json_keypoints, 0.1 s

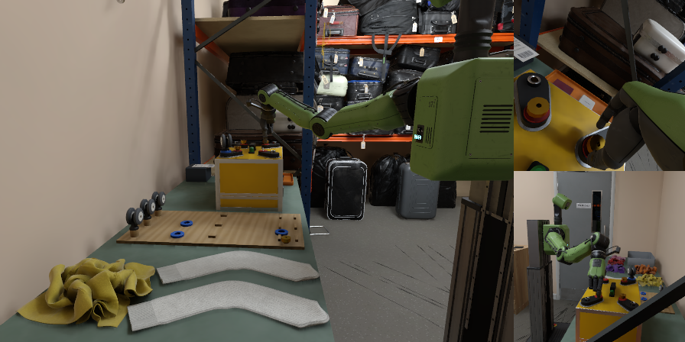R 465 -723 239, 2 1 -100, -4 -100 -1, 23, tips 10 17 125, 15 68 125, 7 44 74, -10 40 66. Base. Camera 491 698 391, 1 -98 -20, -100 -1 0
{"arm": {"points": [461.6, -724.0, 358.5, 465.4, -701.6, 238.7, 463.7, -745.0, 238.4], "thumb": [9.8, 17.5, 124.8], "index": [14.9, 68.0, 125.1], "middle": [6.7, 43.8, 73.7], "ring": [-9.9, 40.2, 66.3]}, "base": [0.0, 0.0, 0.000]}

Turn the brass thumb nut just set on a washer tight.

{"arm": {"points": [470.5, -721.1, 357.1, 476.0, -704.2, 237.3, 475.3, -737.7, 237.2], "thumb": [18.8, 28.5, 123.8], "index": [14.7, 68.3, 125.1], "middle": [6.6, 43.8, 73.8], "ring": [-9.9, 40.2, 65.9]}, "base": [0.1, 0.0, 0.001]}
